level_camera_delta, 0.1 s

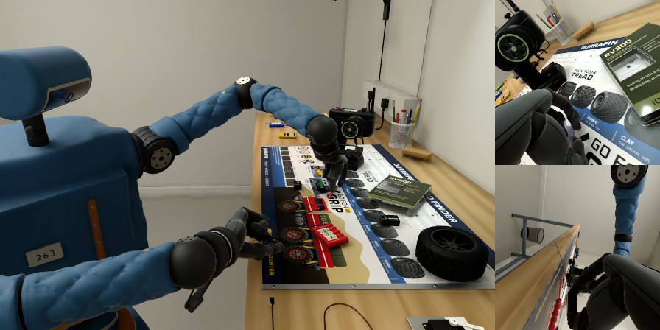R 37 384 558, 84 44 32, -26 -19 95, 10, tips 12 29 123, 25 66 125, 6 45 63, -14 42 57. L 235 420 861, 0 100 0, -48 0 -88, 5, tips 18 -31 108, 25 -61 109, 6 -43 75, -13 -41 67. Camera 1333, -1 37 93, 100 3 0

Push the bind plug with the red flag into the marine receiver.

R500500500500500500490t507524492i498475490m500500500r500499501 L501508502500499500501t500500500i500500500m500500500r500500500
